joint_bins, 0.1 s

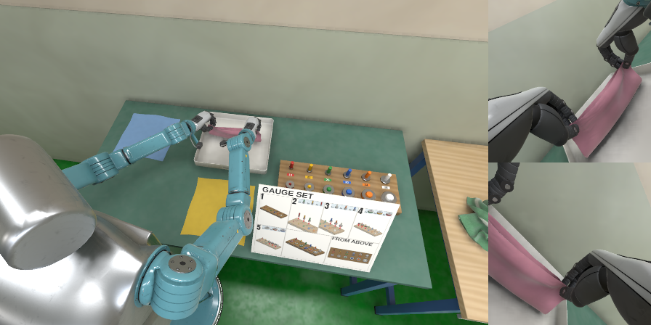R joints 48 8 -28 61 -9 -42 29, 717 -193 934, 42 -13 -90, 91 4 42, 1, tips 16 40 123, 21 56 125, 4 56 125. L joints 54 1 -51 58 -3 -40 50, 682 -1 934, 40 -13 -90, -89 15 -42, 2, tips 16 -40 122, 21 -56 124, 4 -58 124. Torso joints 363. Base. Camera 42 -395 1834, 48 19 -86, 33 -94 -2

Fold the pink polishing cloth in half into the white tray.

125 129 128 133 128 127 128 0 128 128 128 128 128 128 128 128 128 126 129 128 131 126 127 129 0 128 128 128 128 128 128 128 128 128 128 128 128 128
